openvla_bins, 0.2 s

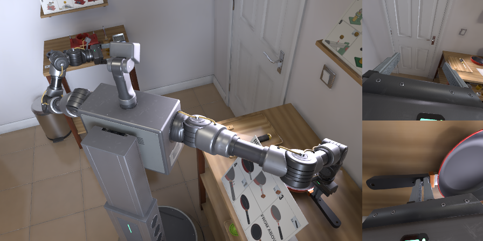R 583 317 1367, 7 70 72, -49 -60 63, 7. L -344 -361 1675, 93 -19 31, 35 73 -59, 110. Base. Camera 2162, -7 -70 -71

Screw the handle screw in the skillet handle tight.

128 128 128 128 129 129 0 128 128 128 128 128 128 255 128 128 128
